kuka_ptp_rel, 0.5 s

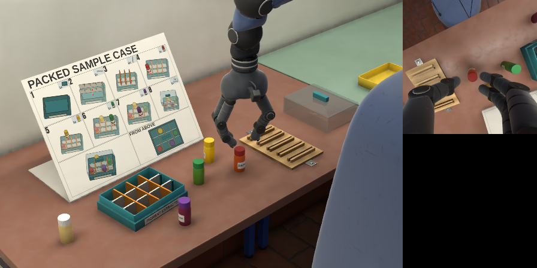R joints 118 18 -111 117 -67 18 112, 628 29 101, 1 0 -100, 25 97 0, 40, tips 0 -32 177, 15 30 178, -15 30 178. Torso joints 550. Camera -566 768 916, 77 -40 -50, -47 -88 -2

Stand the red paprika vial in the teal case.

PTP_REL {A1 -2.86, A2 -0.71, A3 -1.04, A4 -0.58, A5 0.55, A6 -2.36, A7 -0.16}
GRIP(27.8)
SET_thumb({thumb_x 0.0, thumb_y 5.6, thumb_z -1.0})
SET_index({index_x 0.0, index_y -5.4, index_z 0.1})
SET_middle({middle_x 0.0, middle_y -5.1, middle_z 0.1})
